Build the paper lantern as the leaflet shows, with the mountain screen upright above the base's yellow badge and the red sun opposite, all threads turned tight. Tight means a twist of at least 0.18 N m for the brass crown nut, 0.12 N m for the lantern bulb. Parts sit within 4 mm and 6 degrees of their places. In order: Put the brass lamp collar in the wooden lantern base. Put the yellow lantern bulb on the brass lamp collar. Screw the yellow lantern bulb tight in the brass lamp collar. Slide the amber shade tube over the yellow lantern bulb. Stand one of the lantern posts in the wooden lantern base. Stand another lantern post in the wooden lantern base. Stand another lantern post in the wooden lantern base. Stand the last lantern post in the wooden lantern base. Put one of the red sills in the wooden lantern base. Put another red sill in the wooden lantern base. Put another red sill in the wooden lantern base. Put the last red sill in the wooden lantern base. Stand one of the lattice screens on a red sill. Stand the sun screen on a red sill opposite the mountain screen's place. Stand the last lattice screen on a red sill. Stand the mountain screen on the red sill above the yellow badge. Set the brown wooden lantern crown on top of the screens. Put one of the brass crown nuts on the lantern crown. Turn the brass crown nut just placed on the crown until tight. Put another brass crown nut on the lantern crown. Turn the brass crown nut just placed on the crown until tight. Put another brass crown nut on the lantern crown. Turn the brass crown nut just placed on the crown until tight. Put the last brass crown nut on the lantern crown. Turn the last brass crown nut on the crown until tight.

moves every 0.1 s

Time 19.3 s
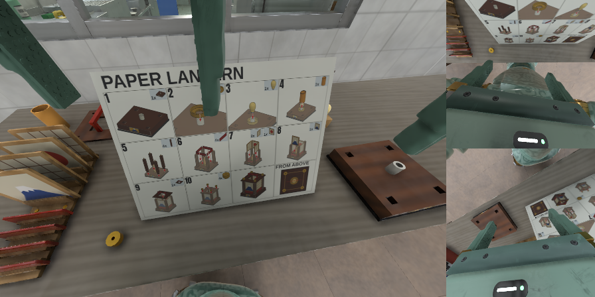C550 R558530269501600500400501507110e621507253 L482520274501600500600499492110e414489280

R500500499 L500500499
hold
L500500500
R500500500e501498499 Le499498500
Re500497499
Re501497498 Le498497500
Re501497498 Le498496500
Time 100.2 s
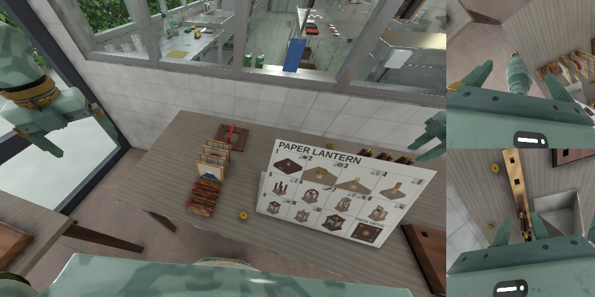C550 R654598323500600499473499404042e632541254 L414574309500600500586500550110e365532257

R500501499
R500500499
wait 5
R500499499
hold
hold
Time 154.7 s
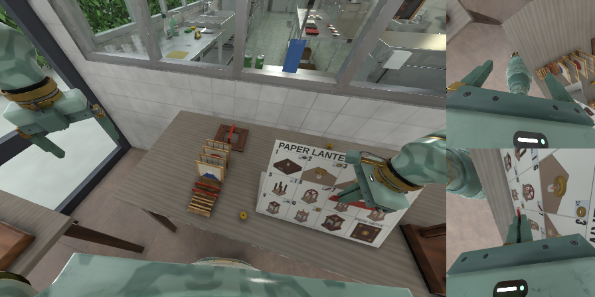C550 R585605287485599505526500597004e638543231 L414575309500600500586500550110e365532257

R552487491
R552487491
R553486491499499499500
R553486491e497497474
R552487491
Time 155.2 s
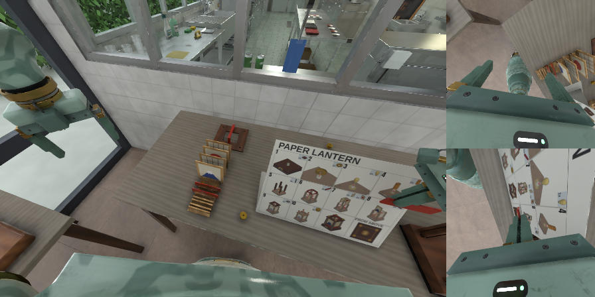C550 R613598283484599504525500597004e637539211 L414575309500600500586500550110e365532257

R552487491
R552487491
R552487491
R552487491
R552488491e501500503
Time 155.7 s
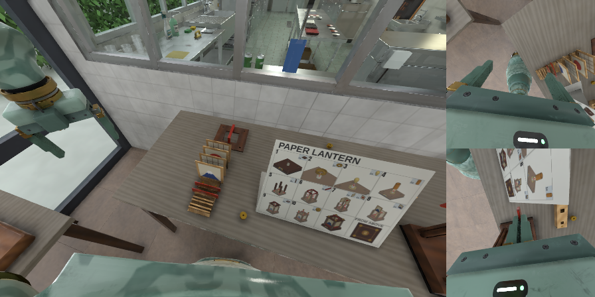C550 R641590278484599504525500597004e636536205 L414575309500600500586500550110e365532257

R552490491e502502507
R553491491
R553493491499499499500
R548496492
R540501494
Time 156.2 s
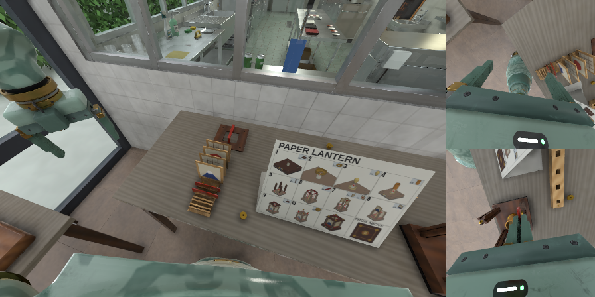C550 R668587274484599504524500597004e637536211 L414575309500600500586500550110e365532257

R528508495
R515516497
R506517500
R502512500
R500507500
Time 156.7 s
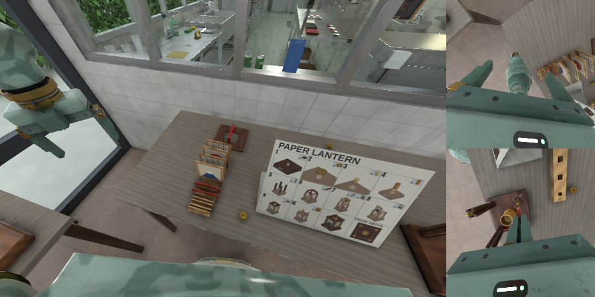C550 R675593273485599504524500597004e638537215 L414575309500600500586500550110e365532257

R500503500
hold
hold
R501509498
R501517496
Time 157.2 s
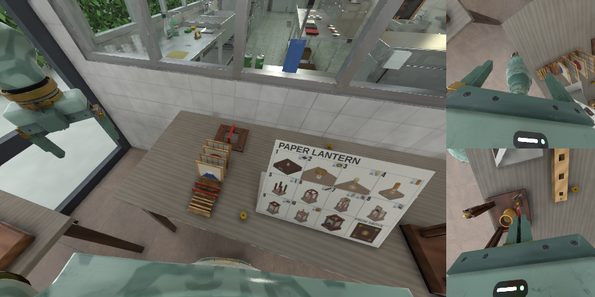C550 R675596273485599504524500597004e638538215 L414575309500600500586500550110e365532257

R501516497
R500511499
R500508500
R500506500
R500503500
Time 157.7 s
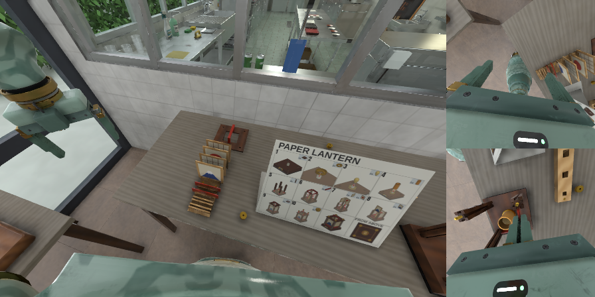C550 R675602272485599504524500597004e638538215 L414575309500600500586500550110e365532257

hold
hold
R500511499
R500524499
R500533500
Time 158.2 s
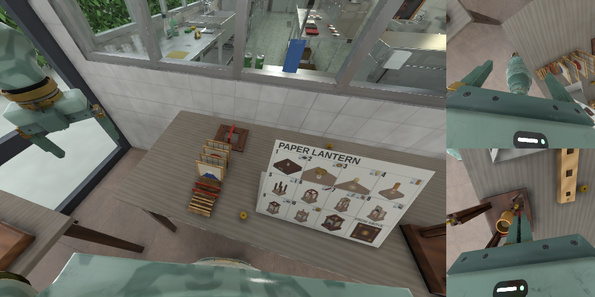C550 R675609272484599504524500597004e638539216 L414575309500600500586500550110e365532257

R500538500500500499500
R500541500
R500541500
R500540499
R500537499
